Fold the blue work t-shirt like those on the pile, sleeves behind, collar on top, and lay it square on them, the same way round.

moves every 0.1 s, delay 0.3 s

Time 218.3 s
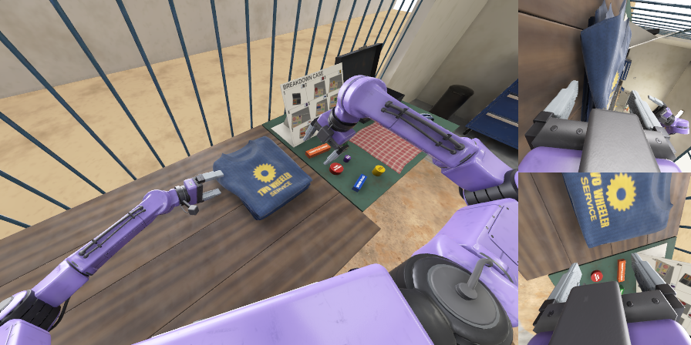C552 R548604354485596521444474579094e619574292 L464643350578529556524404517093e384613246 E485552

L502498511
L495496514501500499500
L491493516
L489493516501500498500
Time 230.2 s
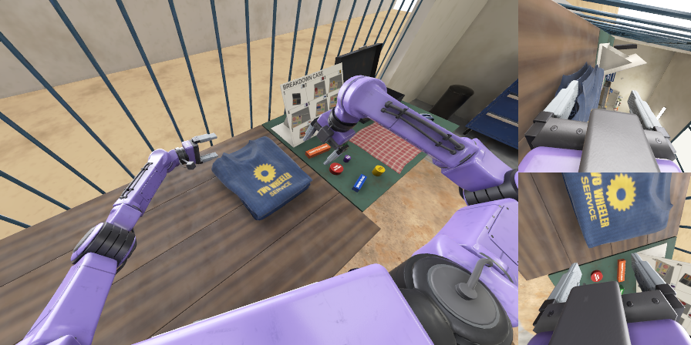C552 R548604354485596521444474579094e619574292 L453634392580517557514401510093e412607278 E485552

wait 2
L497498498499500501500
L494497496
L489494491499500502500
L485491487498500502500
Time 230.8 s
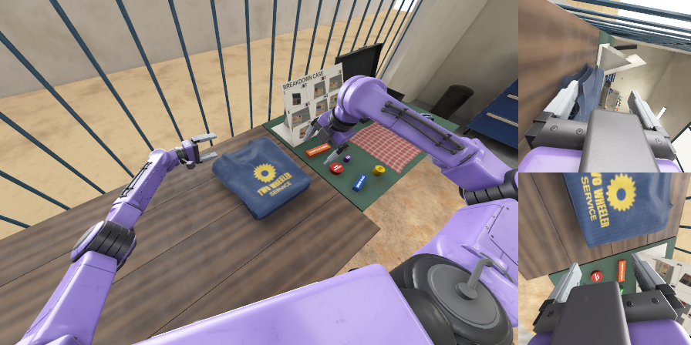C552 R548604354485596521444474579094e619574292 L453634392580517557514401510093e412606279 E485552

L479488481498500503500
L475485476497501504500
L474483472496501505500
L475481471495501506500
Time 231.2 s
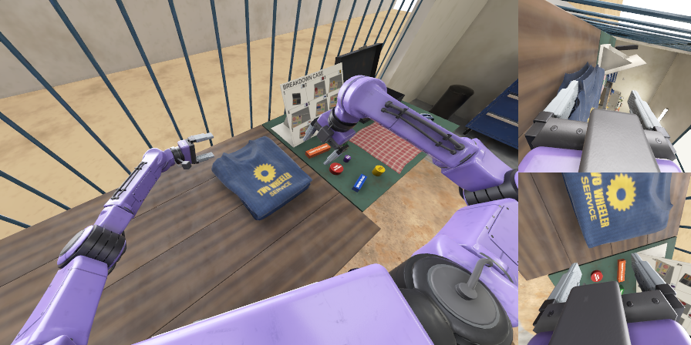C552 R548604354485596521444474579094e619574292 L449632390580520557516402512093e407606276 E485552

L477481471494500508500
L480480470494500509500
L482480469493500510500
L485480467493501510500e471475475
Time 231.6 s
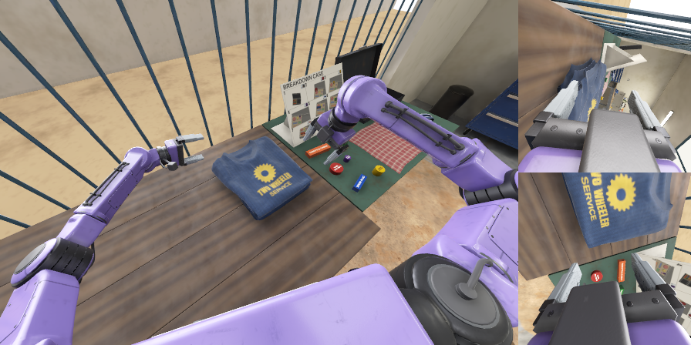C552 R548604354485596521444474579094e619574292 L440626380578528556523404517093e391602266 E485552

L487480466492501511500e474473475
L490479464492501511500e477474475
L494479462492501511500
L497478460492501511500
